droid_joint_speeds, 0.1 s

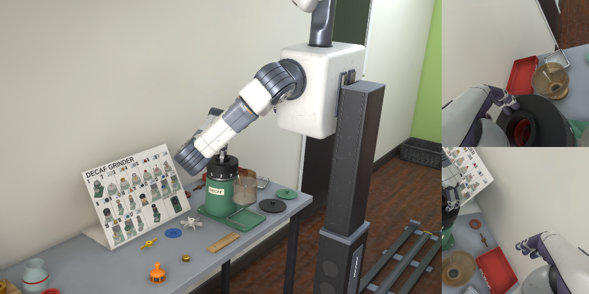R joints 5 53 2 126 62 -79 0, 450 -300 396, 0 0 -100, 87 50 0, 96, tips 15 -12 123, 21 106 124, 4 106 125, -13 107 122, -28 104 102. L joints 37 26 -66 107 36 -63 15, 450 -25 253, -1 0 -100, -59 80 1, 69, tips 15 -5 125, 24 -89 125, 7 -89 126, -10 -40 66, -21 -39 60. Torso joints 920. Base. Camera -642 1353 961, 58 -73 -36, -77 -63 3

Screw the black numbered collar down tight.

[0.00, 0.00, 0.00, -0.01, 0.00, 0.00, -0.01, 0.00, 0.000, 0.000, 0.000, 0.000, 0.000, 0.000, 0.000, 0.000, 0.000, 0.000, 0.000, 0.000, 0.000, 0.000, 0.000, -0.46, -0.64, 0.17, -0.02, -1.57, -1.28, 1.74, 0.28, 0.000, 0.000, 0.000, 0.000, 0.000, 0.000, 0.000, 0.000, 0.000, 0.000, 0.000, 0.000, 0.000, 0.000, 0.000, 0.000, 0.000, 0.000, 0.00]
